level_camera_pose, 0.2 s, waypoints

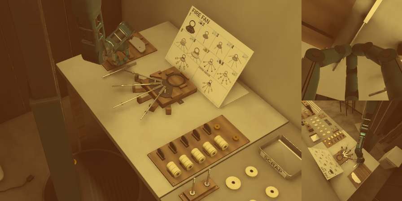R -136 1267 1504, 0 100 0, 56 0 -83, 2, tips 0 -9 152, 8 5 152, -8 5 152. Base. Camera 1324, 1 71 70, 100 -1 0
R466817626500600500556500417002t500500500i500500500m500500500 B500500500

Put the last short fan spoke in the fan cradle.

R466817626500600501556501417004t500499500i501500501m499500501
